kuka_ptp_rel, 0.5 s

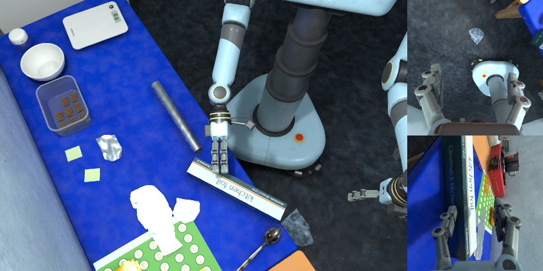R joints -14 -3 86 82 -15 12, 461 -164 71, 90 25 -35, 38 -11 92, 66. L joints 26 0 86 0 -113 0, 492 241 175, -4 0 -100, 0 -100 0, 104. Torso joints 471. Camera 795 -134 1070, -39 -10 -91, -24 97 -1

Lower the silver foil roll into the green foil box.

R: PTP_REL {A1 -1.35, A2 -0.18, A3 5.96, A4 -16.23, A5 -1.43, A6 16.64}
